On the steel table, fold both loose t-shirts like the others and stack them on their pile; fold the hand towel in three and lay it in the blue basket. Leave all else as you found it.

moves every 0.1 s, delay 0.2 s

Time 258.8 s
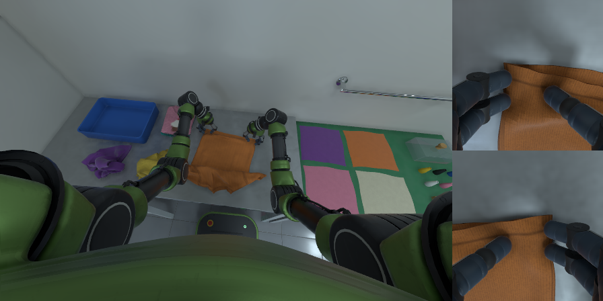C561 R535693367500600500595500470025t500479645i512521646m488520647e551650277 L470693386500600500597500476025t500522645i512480647m488480646e445642304 E505562

R497501500t500504500i500496500m500495500 L503501498t500495500i500505500m500505500
R497501500t500504500i500496500m500495500 L504501498t500496500i500505500m500505500
R496501500t500504500i500496500m500495500 L504501498t500496500i500505500m500505500
R496501500t500504500i500496500m500495500 L504501498t500496500i500505500m500505500
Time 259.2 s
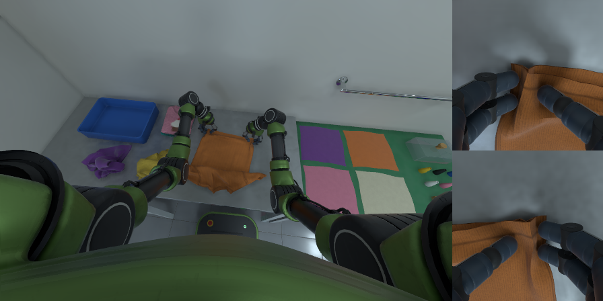C561 R534693368500600500595500470016t500483645i512517646m488515647e550650277 L471693386500600500597500476015t500517645i512485647m488485647e445642304 E505562

R496501500t500503501i500496501m500495500 L504501498t500496500i500505500m500505500
R497501500t500503501i500496501m500495500 Lt500496500i500505500m500505500
Rt500504500i500495500m500495500 L502501499t500496501i500505500m500505500
Rt500505500i500494500m500495500 Lt500496501i500505500m500505500
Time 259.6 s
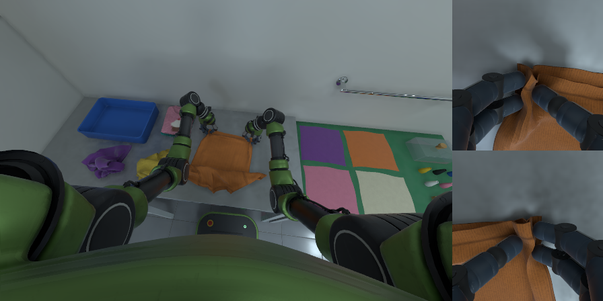C561 R532693368500600500595500470005t500488645i512512647m488509647e550650277 L472693385500600500597500476003t500511645i512491647m488491647e446642304 E505562

Rt500505500i500494500m500494500 L501501499t500496500i500506500m500505500
Rt500503500i500494500m500494500 Lt500499500i500506500m500506500
Rt500500499i500493499m500493499 Lt500498499i500505499m500504499
Rt500502499i500495499m500497499 Lt500492497i500507497m500506497
